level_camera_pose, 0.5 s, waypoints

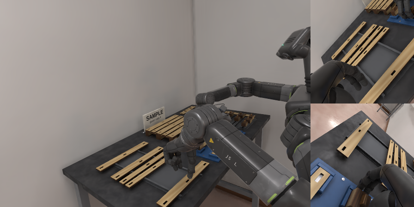R 166 465 881, -1 100 0, -64 -1 -77, 33, tips 16 21 124, 24 69 126, 6 69 126, -10 43 56, -22 42 51. L 56 374 554, 0 100 0, 53 0 -85, 41, tips 15 -19 125, 24 -75 126, 6 -75 126, -10 -40 66, -21 -39 60. Base. Camera 502, -2 27 96, 100 8 0
R541616470499600500436499423033t500500500i500500500m500500500r500500500l500500500 L514594389500600500553500415041t500500500i500500500m500500500r500500500l500500500 B500500500

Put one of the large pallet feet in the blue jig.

R542613470499600499436499423045t500496500i500507500m500507500r500499504l500499503
